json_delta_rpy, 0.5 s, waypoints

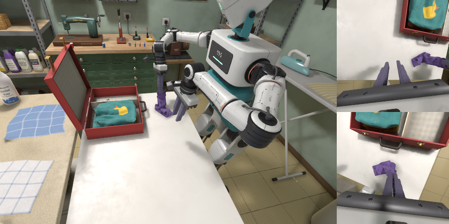R 388 -158 94, 1 29 -96, 8 -95 -29, 4. L 378 133 142, 11 -18 -98, 23 -95 20, 28. Base. Camera 618 729 681, -24 -74 -63, -96 26 7

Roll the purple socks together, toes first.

{"right": {"position": {"x": -1.6, "y": -25.4, "z": -20.0}, "rotation": {"roll": 7.4, "pitch": 3.4, "yaw": -7.1}, "grip": 0.00}, "left": {"position": {"x": -13.0, "y": -48.3, "z": -20.0}, "rotation": {"roll": 1.0, "pitch": 2.4, "yaw": 5.8}, "grip": 0.24}, "base": {"forward": 0.1, "left": 0.0, "turn_left": 0.0}}
